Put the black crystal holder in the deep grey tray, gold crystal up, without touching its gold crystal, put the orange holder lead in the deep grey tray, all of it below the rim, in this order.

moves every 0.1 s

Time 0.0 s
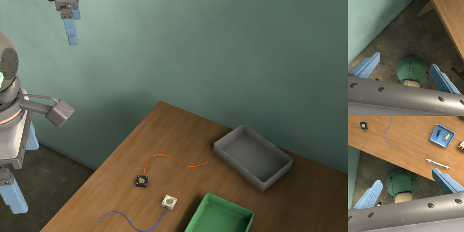C544 R444621341500600500512500401110e408564220 L439629460500600500512500401110e358616546

R499499500500500500460 L499499500
R500500501500502500460
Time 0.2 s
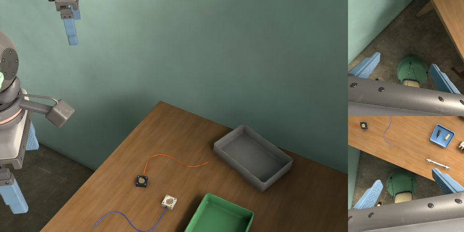C544 R444621341500600500512500401102e408564220 L440629460500600500512500401110e358616546

R503502504500505499460
R507505509500510499460
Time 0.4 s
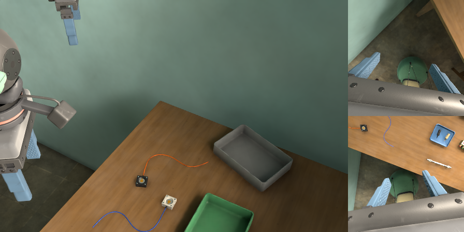C544 R445622342501600500507500400062e408564221 L439629460500600500512500401110e358616546

R512510515499515499478
R517515521499522498500
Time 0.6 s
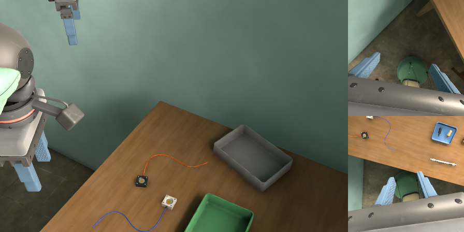C544 R449624345501600499495499400048e411566224 L439629460500600500512500401110e358616546

R521520525499528497500
R524523528499533497500
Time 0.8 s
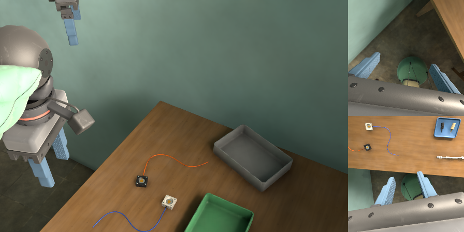C544 R454629351503600498473499404048e416568229 L440629460500600500512500401110e358616546

R525524529498535497500e528511537
R523523528498535496500
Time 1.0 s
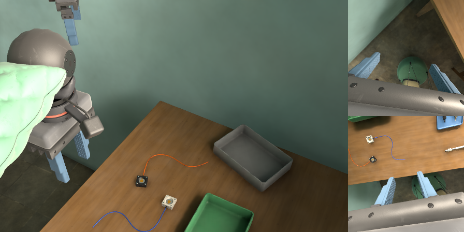C544 R459634357503600495450498413048e421570236 L440629460500600500512500401110e358616546

R523523527499536496500
R522524525499536496500
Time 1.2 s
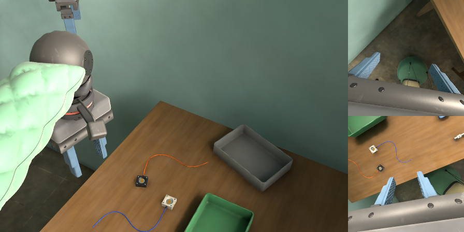C544 R463638361504600494434498425048e426573243 L440629460500600500512500401110e358616546

R521525524499535497500
R522529525498533497500
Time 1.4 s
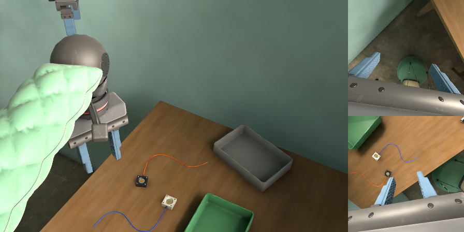C544 R469645368504600491414499449048e430576250 L439629460500600500512500401110e358616546

R524534528498531498500
R524537528498529498500
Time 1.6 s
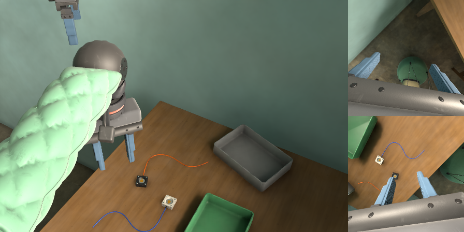C544 R474653374503599488405499470048e434581258 L439629460500600500512500401110e358616546

R522539527498529499500
R518534521498526499500
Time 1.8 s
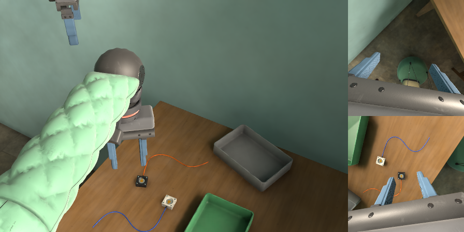C544 R478659378501599486401499485048e436586267 L440629460500600500512500401110e358616546

R514529516498522499500
R510520510499516498500
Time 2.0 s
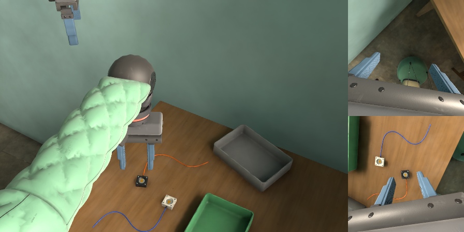C544 R481667382498599484400499505048e438590273 L440629460500600500512500401110e358616546

R505514506500510499500
R502506503500505499500
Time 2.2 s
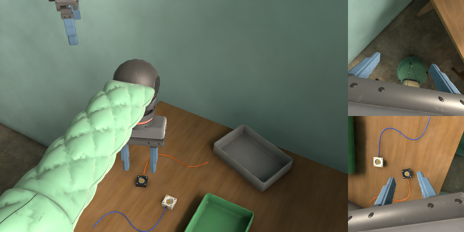C544 R483670383498599484401499511048e438593275 L440629460500600500512500401110e358616546

hold
hold
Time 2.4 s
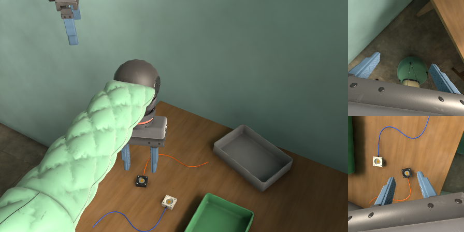C544 R483670384498599484401500512048e438593276 L440629460500600500512500401110e358616546

hold
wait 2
R499497498
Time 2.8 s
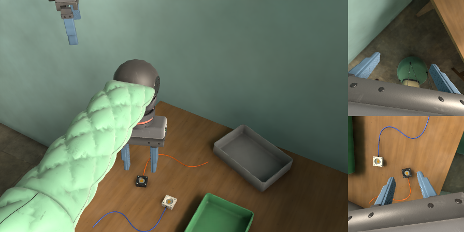C544 R483670384498599484401500511048e438593276 L439629461500600500512500401110e358616546

R499497497
R499498498
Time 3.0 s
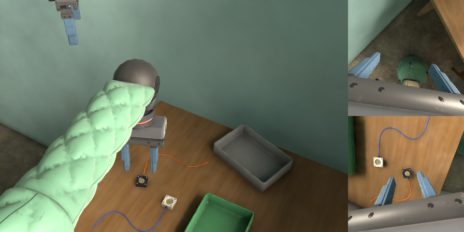C544 R483670383498599484401500511048e438593276 L439629460500600500512500401110e358616546

hold
hold
L498499498
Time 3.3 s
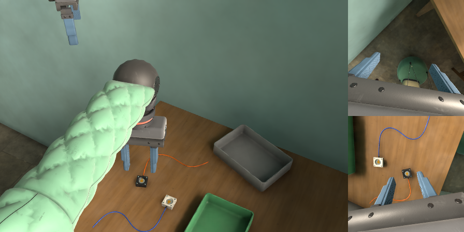C544 R482670383498599484401500511048e438593276 L439629460500600500512500401110e358616546

L496509489499501502500
L490528474496504505500e505514490
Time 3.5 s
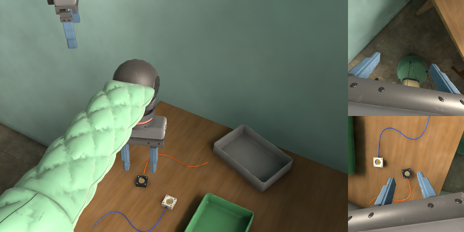C544 R482670383498599484401500511048e438593275 L439630459499600499512500401110e358617545

L486537466495505507500e506516488
L488526476496503505500e504512491
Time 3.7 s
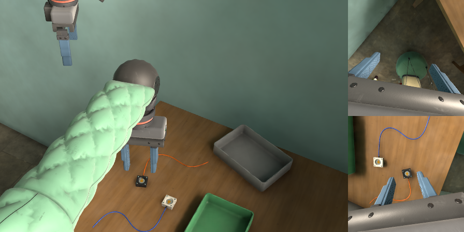C544 R483670383498599484401500511048e438593276 L436640451492600495508496400110e359620543

L494509489
hold
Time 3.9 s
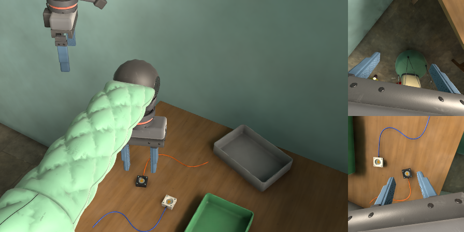C544 R483670384498599484401500511048e438593276 L435641450492600494507495400110e359621543

L499498499500500500500
hold
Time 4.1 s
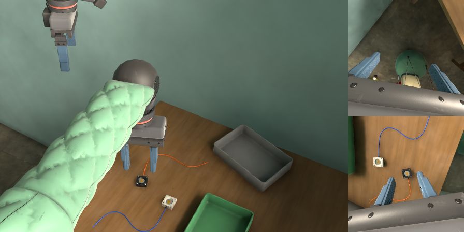C544 R482670383498599484401500511048e438593276 L435641450492599494507495400110e359621543

R499501499500501500500
R499505499
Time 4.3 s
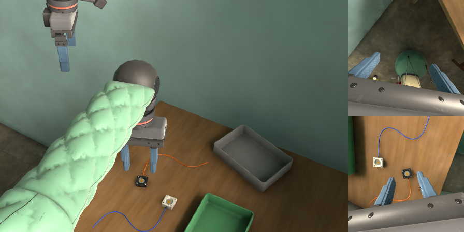C544 R482670383498599484401500512048e438593276 L435641450492599494507495400110e359621543

R499512500
R500518501501501500500
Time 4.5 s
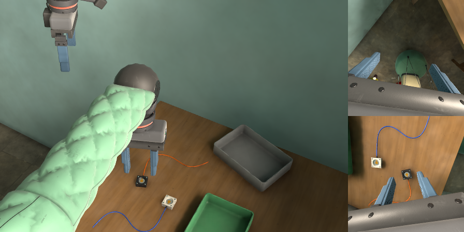C544 R482673384498599484401500512048e438594276 L435641450492599494507495400110e359621543

R499521501
R500520501500501500500 L499498499
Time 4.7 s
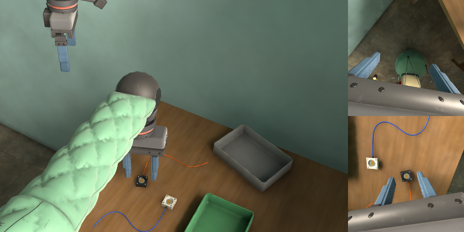C544 R483678384498599485401500513048e438597277 L435641450492599494507495400110e359621543

R499515500e501507510
R499511500
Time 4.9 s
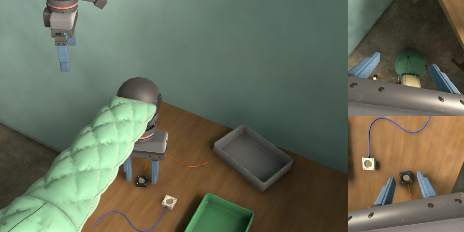C544 R483682384498599484401500514048e438598278 L435641450492599494507495400110e359621543

R499506499
hold
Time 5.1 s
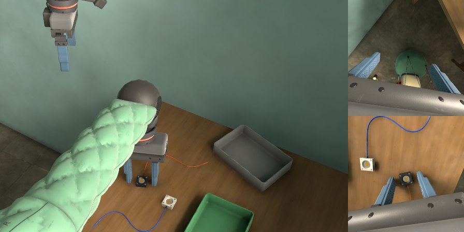C544 R483683384498599484401500514048e438598278 L435641450492599494507495400110e359621543

hold
R499498499500500500469
hold
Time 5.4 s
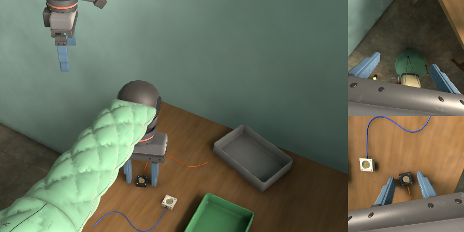C544 R482683384498599484401500514048e438598278 L435641450492599494507495400110e359621543

R499499500
hold
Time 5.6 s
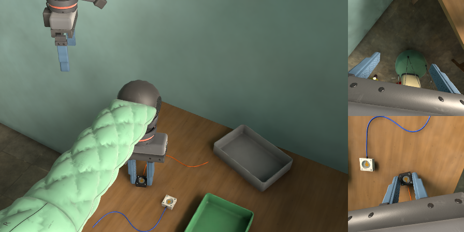C544 R482683384498599484401500514024e438598278 L435641450492599494507495400110e359621543

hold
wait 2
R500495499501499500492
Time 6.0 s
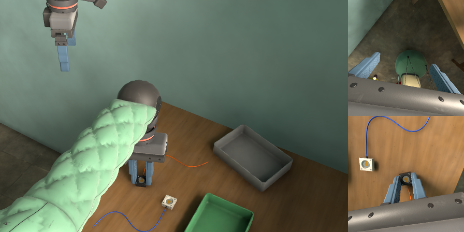C544 R482683384498599484401500514024e438598279 L435641450492599494507495400110e359621543

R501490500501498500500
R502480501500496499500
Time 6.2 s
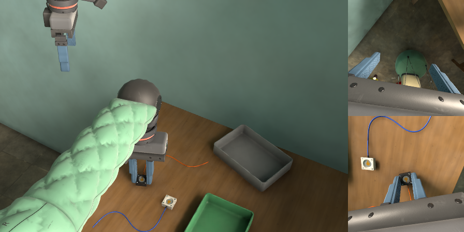C544 R483681385498599485401500512024e438598278 L435641450492599494507495400110e359621543

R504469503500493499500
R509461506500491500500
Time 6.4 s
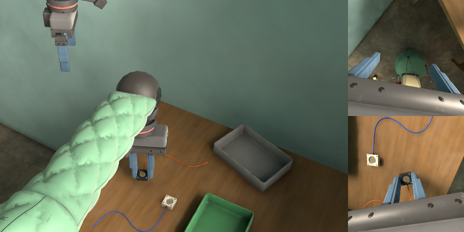C544 R484676385499599485400500507024e439595278 L435641450492599494507495400110e359621543

R514457509500490500500
R517461511500487500500
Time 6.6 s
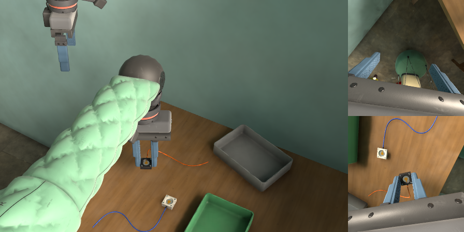C544 R487667387500599485400500500024e440590280 L435641450492599494507495400110e359621543

R518469511500484500500
R522473513500482500500
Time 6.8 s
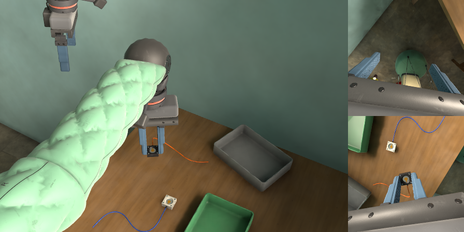C544 R491661390502599485401500489024e442586282 L435641450492599494507495400110e359621543

R526471517500481500500
R529469520500481499500
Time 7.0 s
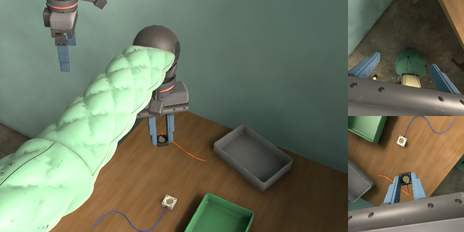C544 R496655393504599485403500475024e443583286 L435641450492599494507495400110e359621543

R531468521500481499500
R531468521500481499500
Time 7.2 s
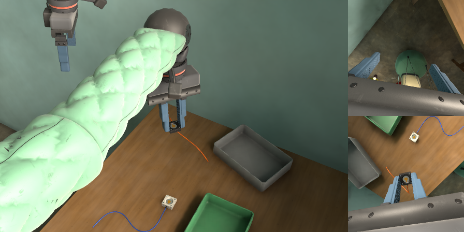C544 R503649398506599486408500462024e445579292 L435641450492599494507495400110e359621543

R531468520500481500500
R531471518500480499500
